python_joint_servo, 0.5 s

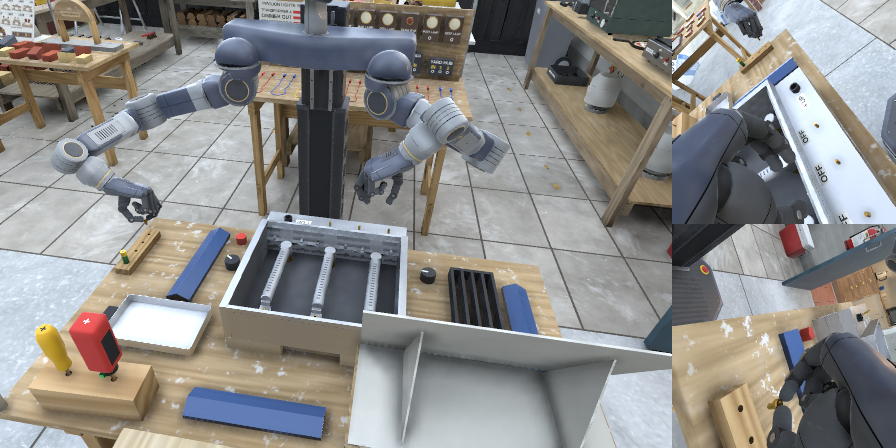R joints 77 72 -83 69 116 -103 -134, 408 -382 66, 28 27 -92, -53 84 9, 0, tips 17 35 106, 19 55 108, 6 43 70, -10 41 62, -22 39 57. L joints 62 78 -59 98 112 -100 -49, 400 221 223, 0 0 -100, 0 100 0, 35, tips 15 -22 124, 24 -72 125, 6 -72 125, -10 -40 66, -21 -39 59. Torso joints 524. Base. Camera 1217 229 761, -79 -10 -61, -15 99 4
right.servo_j([1.352, 1.255, -1.447, 1.196, 2.021, -1.791, -2.333])
right.gripper.move(0.000)
right.move_thumb(0.017, 0.035, 0.106)
right.move_index(0.019, 0.055, 0.108)
right.move_middle(0.006, 0.043, 0.070)
right.move_ring(-0.010, 0.041, 0.062)
right.move_little(-0.022, 0.039, 0.057)
left.servo_j([1.087, 1.361, -1.035, 1.703, 1.962, -1.740, -0.853])
left.gripper.move(0.035)
left.move_thumb(0.015, -0.022, 0.124)
left.move_index(0.024, -0.072, 0.125)
left.move_middle(0.006, -0.072, 0.125)
left.move_ring(-0.010, -0.040, 0.066)
left.move_little(-0.021, -0.039, 0.059)
torso.move(0.524)
base.move(0.000, 0.000, 0.000)

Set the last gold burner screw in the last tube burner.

right.servo_j([1.345, 1.256, -1.447, 1.193, 2.021, -1.789, -2.329])
right.move_thumb(0.017, 0.037, 0.106)
right.move_index(0.019, 0.053, 0.108)
right.move_little(-0.021, 0.039, 0.057)
left.servo_j([1.085, 1.359, -1.037, 1.692, 1.960, -1.742, -0.861])
left.move_thumb(0.015, -0.023, 0.124)
base.move(0.028, 0.012, 0.093)
